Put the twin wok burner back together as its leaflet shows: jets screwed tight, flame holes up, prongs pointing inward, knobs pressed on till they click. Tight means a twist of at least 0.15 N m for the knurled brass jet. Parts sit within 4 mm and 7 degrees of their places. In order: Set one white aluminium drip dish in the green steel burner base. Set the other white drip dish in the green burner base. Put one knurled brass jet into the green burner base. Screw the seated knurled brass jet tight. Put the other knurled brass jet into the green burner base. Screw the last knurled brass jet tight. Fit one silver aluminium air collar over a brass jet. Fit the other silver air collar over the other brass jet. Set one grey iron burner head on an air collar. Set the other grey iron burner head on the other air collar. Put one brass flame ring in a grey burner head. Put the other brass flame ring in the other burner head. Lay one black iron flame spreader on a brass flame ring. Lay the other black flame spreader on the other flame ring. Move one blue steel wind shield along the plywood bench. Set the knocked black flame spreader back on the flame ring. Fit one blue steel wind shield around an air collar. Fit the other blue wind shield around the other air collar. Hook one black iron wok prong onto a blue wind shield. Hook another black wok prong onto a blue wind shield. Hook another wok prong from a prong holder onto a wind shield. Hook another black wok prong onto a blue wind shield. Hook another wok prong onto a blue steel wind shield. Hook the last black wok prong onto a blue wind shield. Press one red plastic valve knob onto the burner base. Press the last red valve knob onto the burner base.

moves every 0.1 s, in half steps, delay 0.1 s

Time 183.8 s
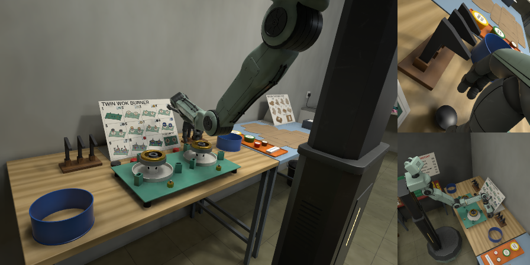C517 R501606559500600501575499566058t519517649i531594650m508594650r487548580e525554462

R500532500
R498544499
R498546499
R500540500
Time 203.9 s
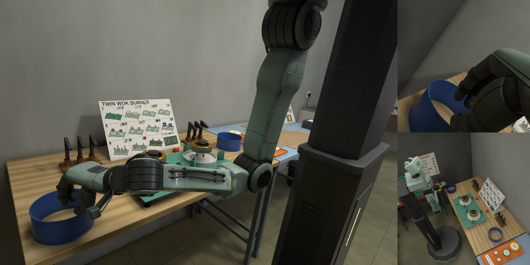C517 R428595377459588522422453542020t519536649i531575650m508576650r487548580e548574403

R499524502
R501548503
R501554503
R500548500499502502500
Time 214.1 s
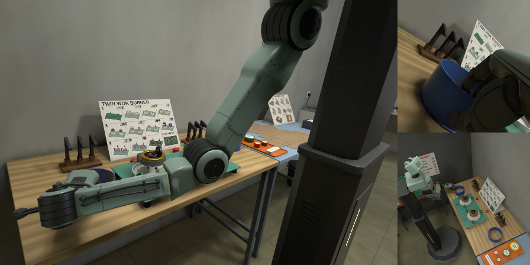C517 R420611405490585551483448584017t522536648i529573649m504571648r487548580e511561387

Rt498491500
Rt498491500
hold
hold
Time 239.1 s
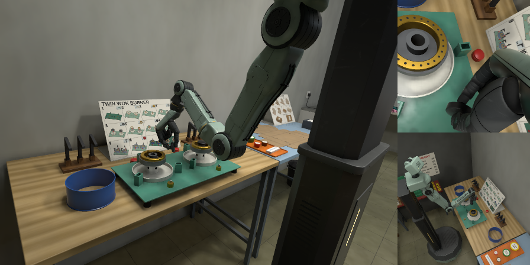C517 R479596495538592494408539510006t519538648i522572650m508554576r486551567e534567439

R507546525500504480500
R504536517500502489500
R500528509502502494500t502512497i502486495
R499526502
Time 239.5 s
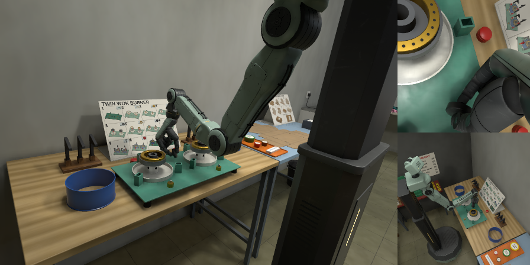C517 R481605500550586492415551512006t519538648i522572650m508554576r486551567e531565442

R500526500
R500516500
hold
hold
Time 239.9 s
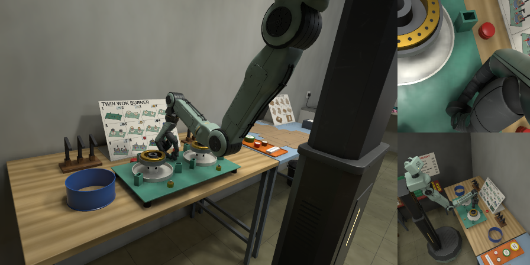C517 R480609500550586493415551513006t519537648i522571649m508554576r486551567e531565442

R503502499t501510498i501490497
R503500499t500503499i500497499
Rt500499500i500501500
R500498500
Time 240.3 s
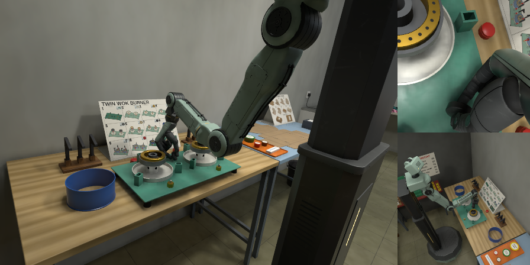C517 R481609500550586493415551513007t519537648i521572649m508554576r486551567e531566441

R497496501t500499500i500501500
R496496500
R491496500t500497500i500502500
R488496502t500494500i499508500m500499503r500499504
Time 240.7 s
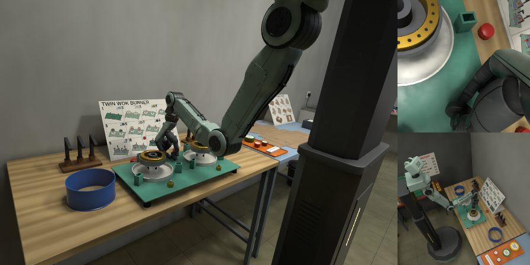C517 R480608500550586493415551513009t519535648i521574649m508554576r486551567e531565442

R486496503t500490500i498514500m500498505r500499506
R483496504t501491500i498516500m500499509r501499506
R479496504i499509500m500499509r501499507
R475494502i500502500m499500507r500499506
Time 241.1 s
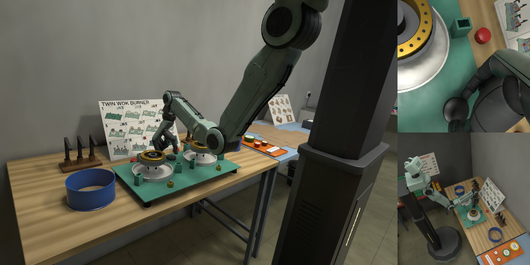C517 R476607501550586493415551513026t519526648i519588649m508552583r486550573e529564443

R472490503m499500505r500499505
R472484503500500504500r500499503
R481470505503502514500
R490456502504504526500
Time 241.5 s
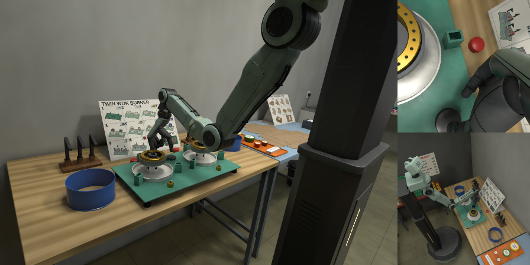C517 R470605502548587493414549513028t520524648i520589650m508552589r487549579e525562445

R503446499504504530500
R512442497504504530500
R519440497504504532500
R521446496504504530500
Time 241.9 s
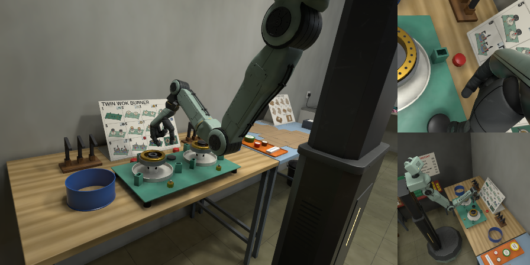C517 R470593502527596495405527517028t520524648i520589650m508552589r487548580e531565443

R514468497504504517500
R504490500500502504500
hold
hold
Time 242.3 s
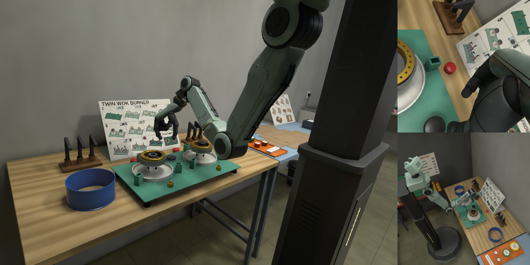C517 R472587502516599497403516520028t520524648i520589650m508552589r487548580e536567440

hold
hold
Rt500499501i500501501m500500501
Rt499491502i501509502m500501512
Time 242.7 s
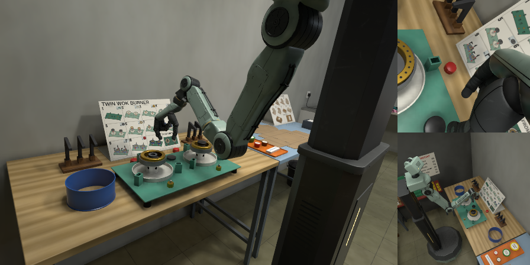C517 R472587502516599497403516520028t520524648i520589650m508552589r487548580e536567440

Rt499478502i504522502m499517541
Rt500470499i509529499m498544555
Rt501472497i507522499m500568545
Ri507514498m502550520
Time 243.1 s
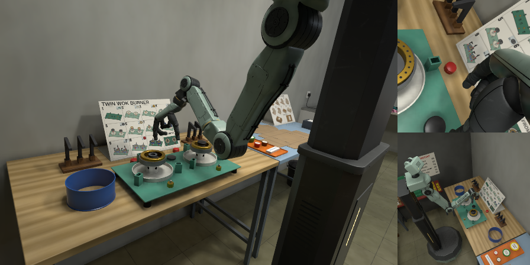C517 R472587502516599497403516520079t519499650i526615651m506579640r487548580e536567440

Ri504507498m502530502
Ri502503499m501513499
hold
R510510498500498504500t500503501i500494501m500492501
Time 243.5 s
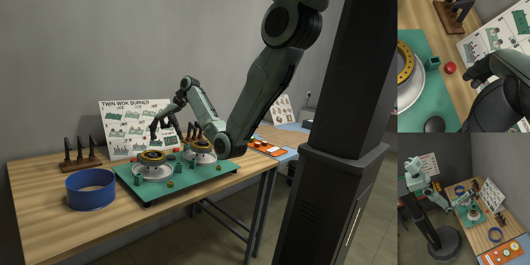C517 R472587502516599497403516520115t520487647i531625649m508623649r487548580e536567440

R523530497501496513500t500507501i500490501m500487500
R533542495503494519500t500510501i500488501m500488500
R537546494504494521500t500511500i500489500m500491500
R528538495504496517500t499510500i500490500m500491500
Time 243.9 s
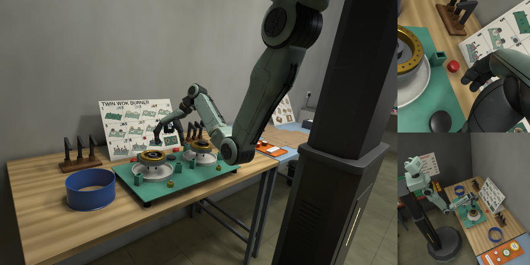C517 R477594501506600499401506516098t520495649i530613650m508612650r487548580e542570435

R512518497t499510500i500490500m500489500
Rt500511500i500490500m500489500
Rt500511500i500489500m500495500
Rt500511500i500496500m500495500
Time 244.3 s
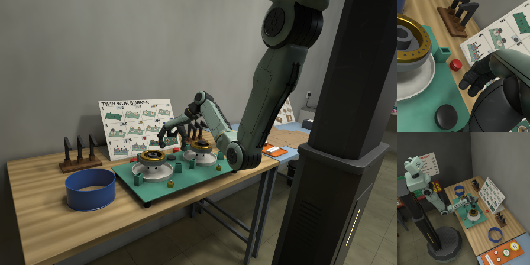C517 R479597500500600500401500515072t519508649i530600650m508599650r487548580e547572430

Rt500504500i500496500m500497500
Rt500503500
Rt500502500
Rt501512499i500494499m500495499r500500497
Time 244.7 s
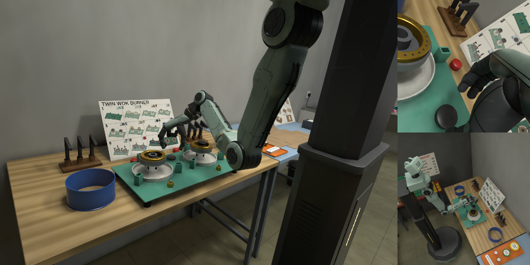C517 R479597500500600500401500515061t519515649i530595650m508595650r487548580e546572430

Rt500502500i500499500m500499500r500500501
Ri500501500r500500501
hold
R500508500
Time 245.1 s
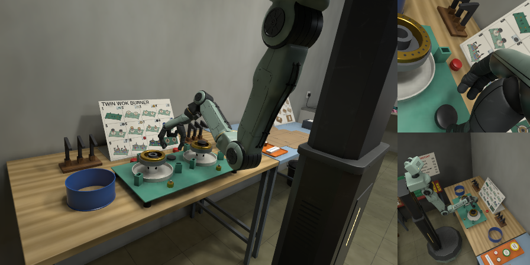C517 R479597500500600500401500515056t520519649i530594650m508594650r487548580e546572430

R500522500500498500500
R500536500
R500548500
R500548500
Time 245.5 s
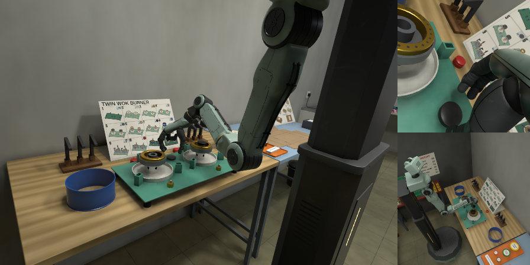C517 R479603501500600500401500514057t519518649i530595650m508594650r487548580e547572429

R500538500
R500524500
hold
hold
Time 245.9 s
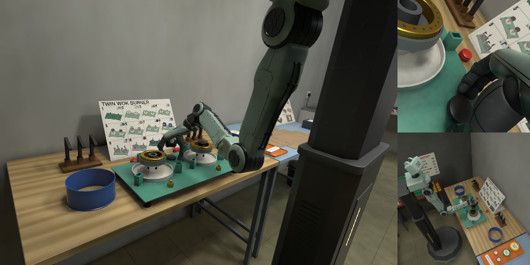C517 R479611501500600500401500514057t519518649i530595650m508594650r487548580e548572427

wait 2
Rt500503500i500497500m500497500
Rt500505500i500495500m500495500
hold
Rt500504500i500495500m500495500
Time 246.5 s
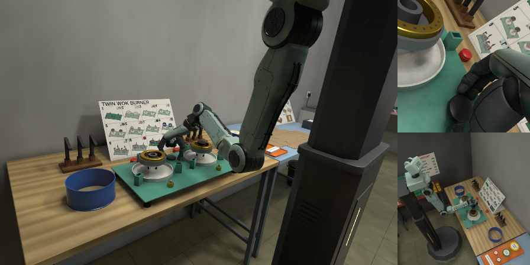C517 R479610501500600500401500514052t519520649i530592650m508592650r487548580e548572427

Rt500504500i500495500m500495500
Rt500504500i500495500m500495500
Rt500504500i500495500m500495500
Rt500504500i500495500m500501500
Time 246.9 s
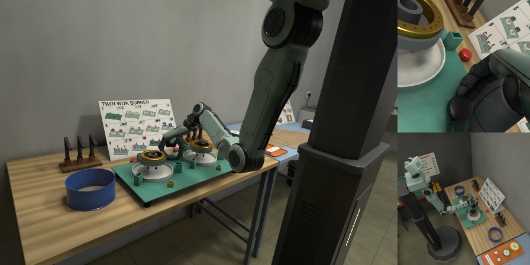C517 R479610501500600500401500514041t520525649i530586650m508585650r487548580e548572427

Rt500503499i500499499m500499499r500500499
Rt500509498i500497499m500496499r500500497
Rt501513497i499495498m500493498r500500496
Rt501511498i499495499m500495499
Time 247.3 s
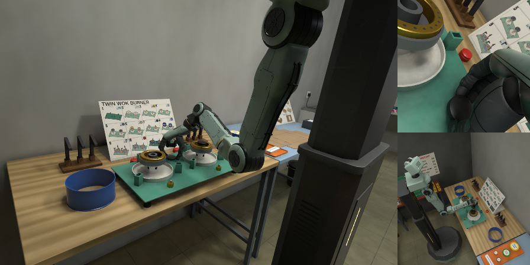C517 R479610501500600500401500514039t519527648i531585650m508585650r487548578e548572427

Rt501512498i499494499m500495498r500500496
Rt501513497i499493499m500494498
R498486499t501514497r500500497
R498462499t501515497i499492499m500493498r500501497
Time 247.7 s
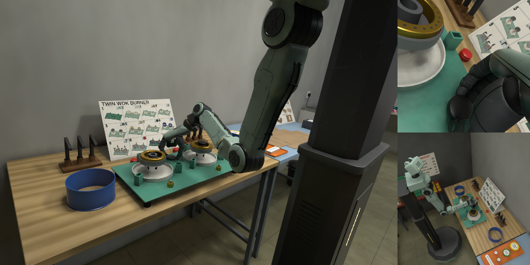C517 R479610500500600500401500514038t520527648i530585650m508584649r487548574e548572427

R496436494501498503500r500501497
R494418484499496502500
R487414470500490500500r500501497
R479424454501486498500
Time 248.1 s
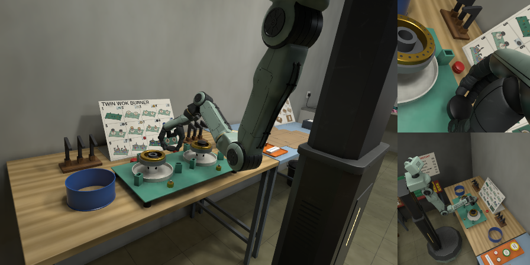C517 R478595498499600500401499512038t520527648i530584650m508584649r487549571e547572429

R469444435498482499500
R464466421498478499500r500501498
R461484413498474499500
R460494411498474499500
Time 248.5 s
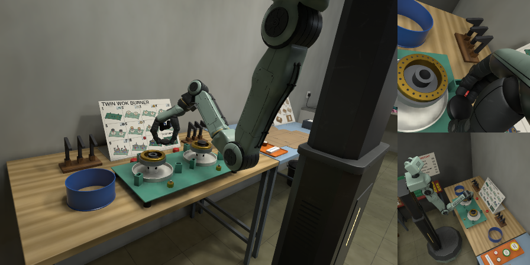C517 R471585483500600501400500497038t520527648i530584650m508584649r487551568e544572429

R463500419497476501500
R470502433497480501500
R480502455497488501500
R492500479
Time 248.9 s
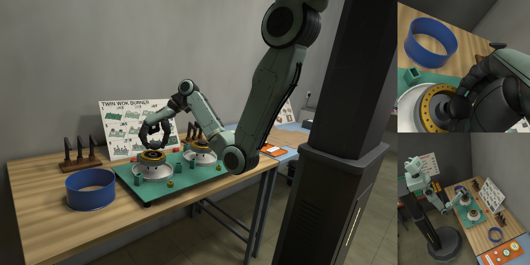C517 R464585467500600501402500481038t520527648i530584650m508584649r487551567e543572424

R500498496499498502500
hold
hold
R501512503
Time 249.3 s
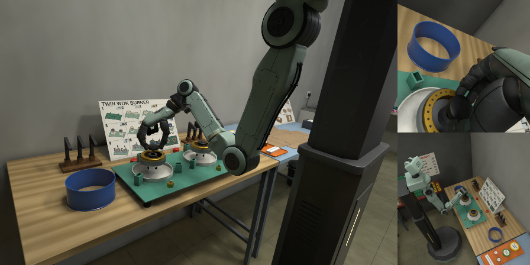C517 R463585465499600500402499479038t520527648i530584650m508584649r487551567e543572424

R501526503
R502528501
R502524501
R500514500
